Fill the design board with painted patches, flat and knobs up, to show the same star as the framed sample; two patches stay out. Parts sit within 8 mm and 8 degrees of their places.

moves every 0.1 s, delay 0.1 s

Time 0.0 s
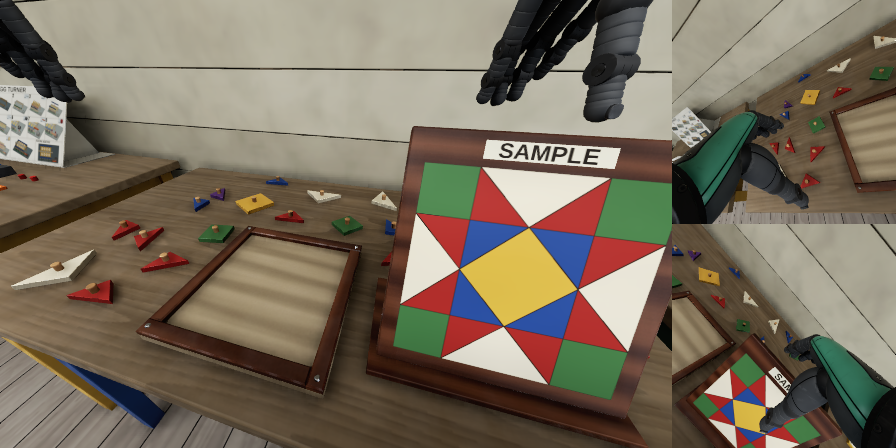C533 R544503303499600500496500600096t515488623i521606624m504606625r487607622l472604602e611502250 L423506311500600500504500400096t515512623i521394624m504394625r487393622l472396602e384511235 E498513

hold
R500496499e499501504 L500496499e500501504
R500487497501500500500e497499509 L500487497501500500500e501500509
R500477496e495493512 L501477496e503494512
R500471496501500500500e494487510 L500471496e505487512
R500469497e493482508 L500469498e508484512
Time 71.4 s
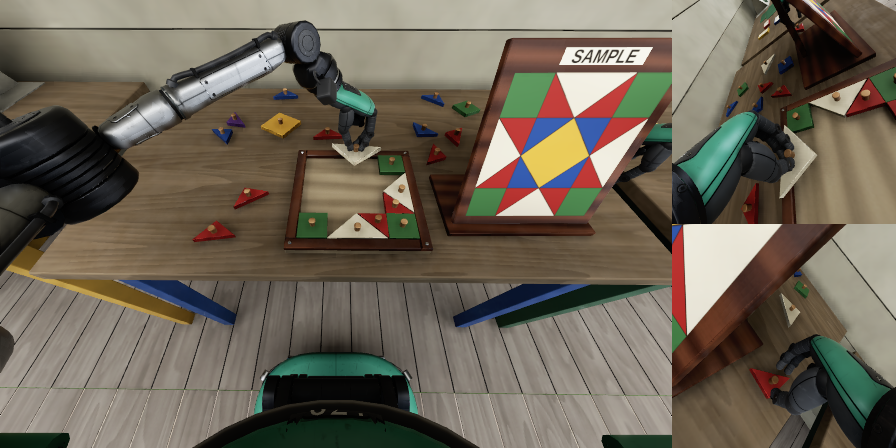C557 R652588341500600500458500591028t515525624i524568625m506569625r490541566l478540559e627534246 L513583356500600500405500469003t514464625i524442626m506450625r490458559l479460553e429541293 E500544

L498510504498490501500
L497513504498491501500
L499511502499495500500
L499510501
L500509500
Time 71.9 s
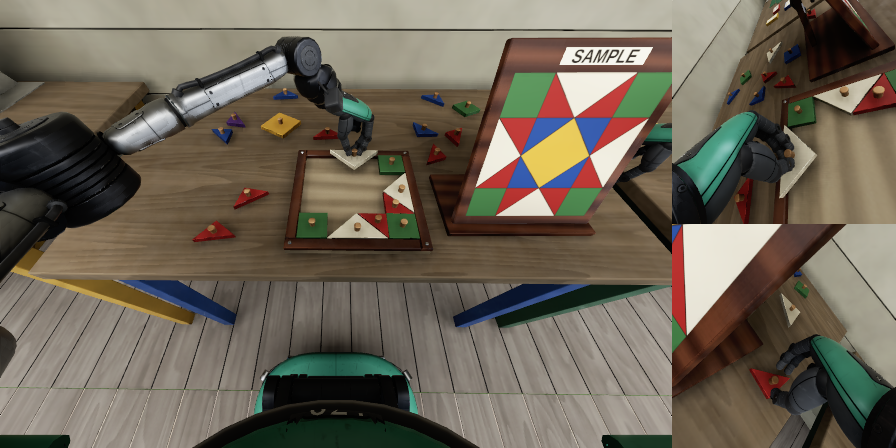C557 R652588341500600500458500591028t515525624i524568625m506569625r490541566l478540559e627534246 L512589357500600497409499459003t514464625i524442626m506450625r490458559l479460553e429543292 E500544

L500508501
L501507501t502495498m500501499r500500501l500500501
L501505502
L500503502
L500501501
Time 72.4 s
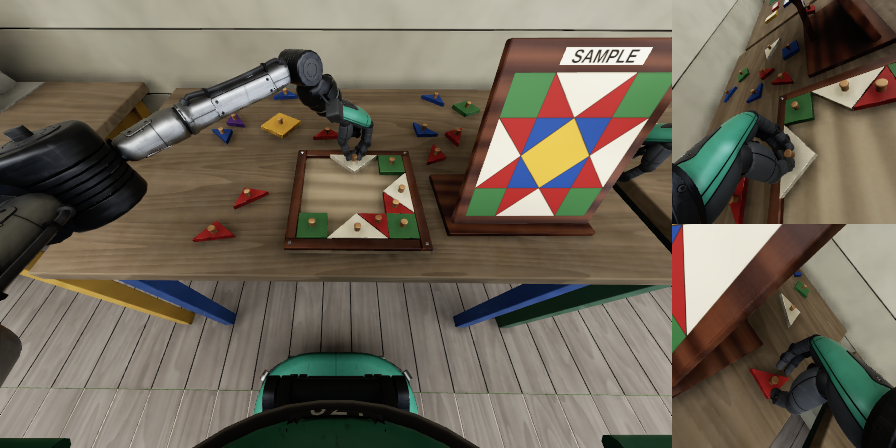C557 R652588341500600500458500591028t515525624i524568625m506569625r490541566l478540559e627534246 L513592358500600497409499459003t515464624i524442626m506450625r490458560l478460554e430545292 E500544

hold
Lt502493498r500500499
Ll501500499
Lt502492498r500500498
R499504501t500505500i500495500m500496500 Lt501496499i500503499r500500499
R499511502 L500501500t500501500i500501500r500500501l500500501
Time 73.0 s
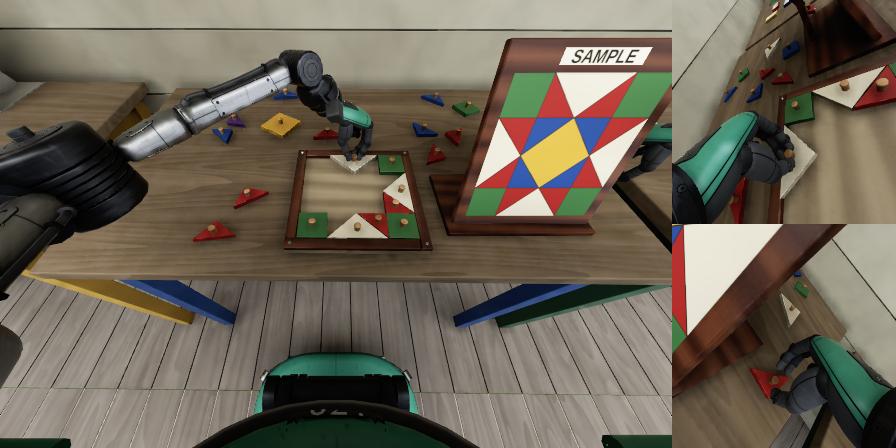C557 R652588341500600500458500591028t515525624i524568625m506569625r490541566l478540559e627534246 L513592358500600498409499459003t515464624i524442626m506450625r490458559l479460553e430545292 E500544

R498515503i500495500m500496500 Li500499500m500499500
R499514502t500504500i500495500m500496500 L500501500t500502500i499498500m500498500
R500509501t500504500i500495500m500496500 Lt500502500i500497500m500497500
R500504500500499500500t500504500i500495500m500496500 Lt500503500i500496500m500496500
Rt500504500i500495500m500496500 L499496500t500509500i500490500m500487500r500500502l500500502
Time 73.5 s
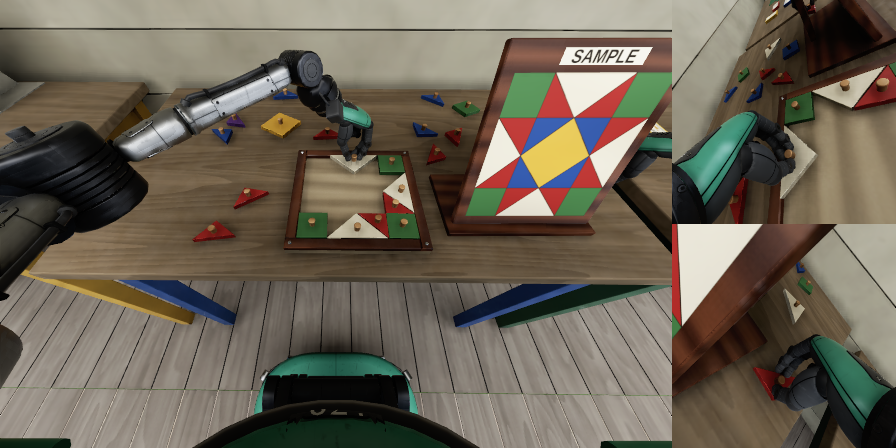C557 R651593342500600500458500591014t515532624i524560625m506562625r490541566l478540559e626535248 L513592358500600498409499459007t515467624i524441625m506448625r490458560l478460554e430545292 E500544

Rt500505500i500495500m500496500 L500486500t500513500i500487500m500484501l501501503e498490501
Rt500505500i500495500m500496500 L497477498t500510500i500490500r500500503l501502503
Rt500501499i500500499m500495500 L492475494501500500500t500502500i500498500l501501503
Rm500495500 L480481486i500502500r500500502l500500502
Rm500495500 L467487477t500497500i500503500r500500502
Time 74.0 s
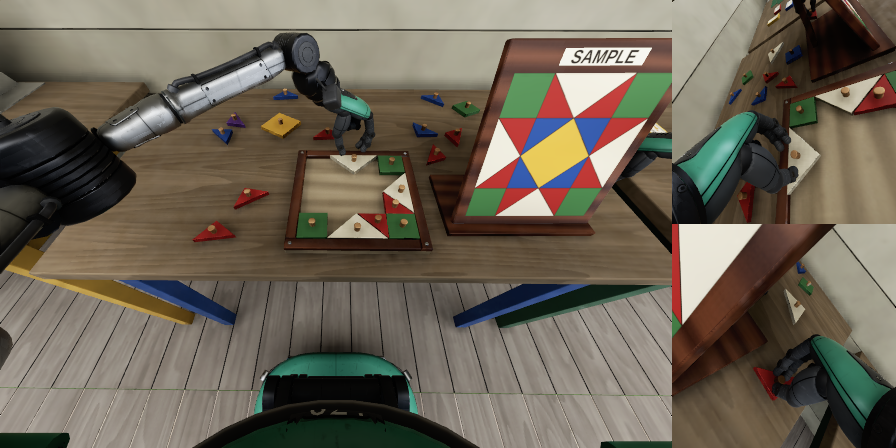C557 R651593342500600500458500591008t515533625i524557626m506556625r490541566l478540559e626535248 L510584356500600499409499459032t515477624i524429625m506432625r490458563l479461558e425541292 E500544

R500496500t500506499i499497500m500500499 L453493468500499500500l500500501
R500488500t501511498i499495500m500499499r500500497l501500498 L445497462r500501501e439499467
R502481495t500510498m500500499 L441499458500500500500r500501501
R504478487t500506499i500496499m500498499l501500497 L440500457500500500500
R508477474t500504499m500497498r500500497 L440501456
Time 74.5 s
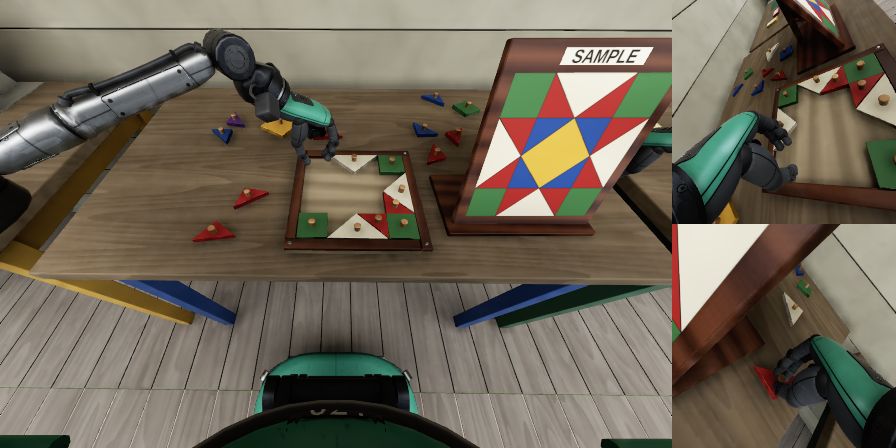C557 R651589340500600500457500590005t515536624i524556626m506556626r490541564l479540558e627534245 L486581339500600500409500458028t515475624i524431625m506432626r490459565l479461559e397541274 E500544

R512476460l500500498 L440500457
R512479445500497501500t500505498r500500497l500500498 L440502457499500501500
R507487433500494501500t501506498i499497499 L440504458
R497493428500491501500t501507498r500501498l500501498e502490436 L443508460
R484498427499488500500m500497499r500501498e496494435 L447512463499500500500
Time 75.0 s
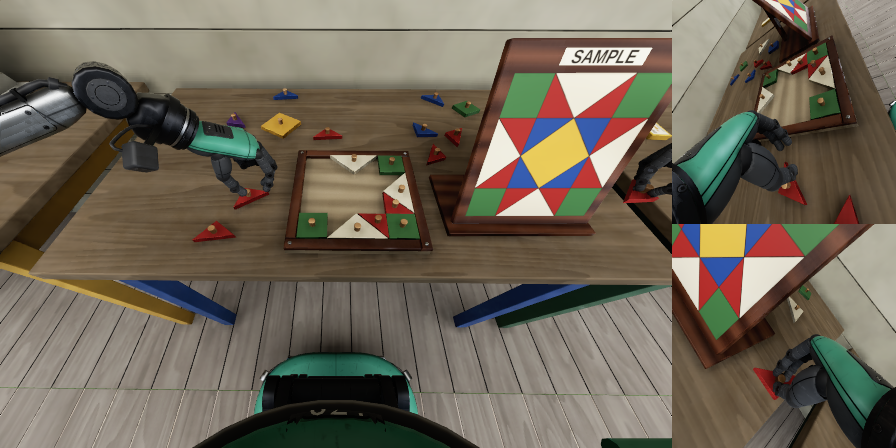C557 R656580316500600500453500588005t515536624i524555626m506556625r490540560l479540555e631528219 L456582318500600501409500458028t515475624i524431625m506432626r490459566l479461559e377536244 E500544

R469499434499484501500i499496498l500501498 L457515471
R455500442499481501500r499501498 L469517480
R444500453499479501500 L482515488
R435501464499478501500
R430500474499479502500
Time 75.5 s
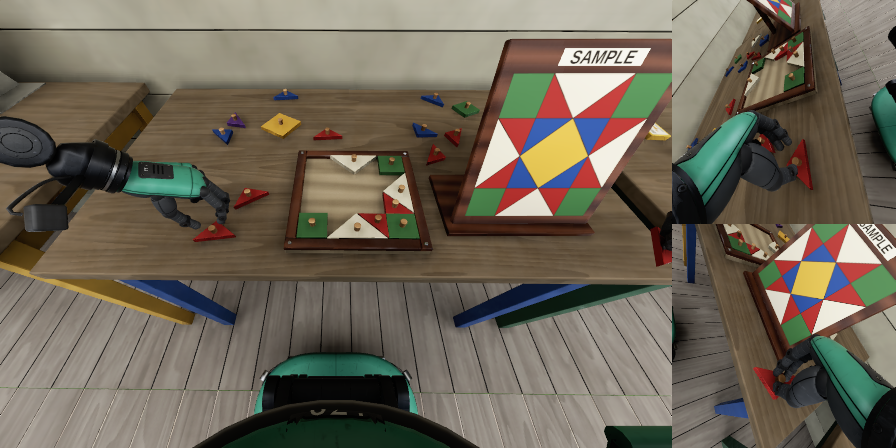C557 R636579287502600500429501571004t515536624i524555625m506556625r490542558l478541552e625526193 L440589307500600500409500458028t515475624i524431625m506432626r490459566l479461559e374530228 E500544

R427500481499479502500
R426500488499480502500e497502494
R424500494500481501500
R424500500500483501500
R424500505500484501500
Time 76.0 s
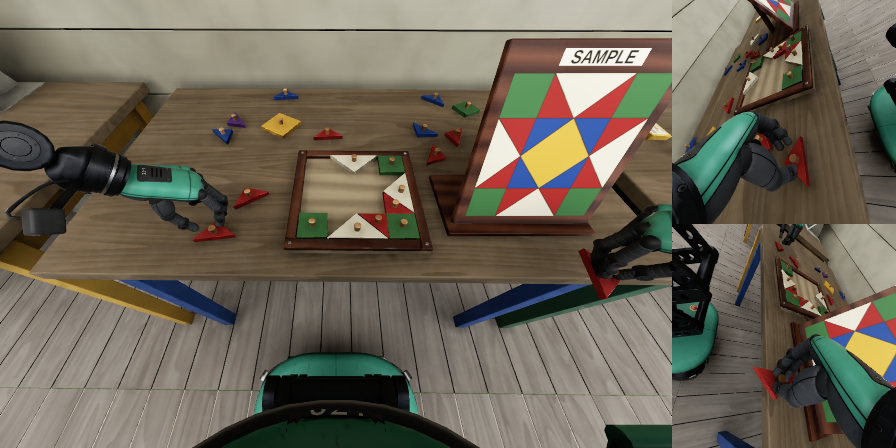C557 R600579280501600500410501543004t515536624i524555625m506556625r490542558l478541552e623525190 L440589307500600500409500458028t515475624i524431625m506432626r490459566l479461559e374530228 E500544

R424500510500485501500
R424500514500486501500
R425500517500488501500
R426500521500490501500
R427500526500493501500
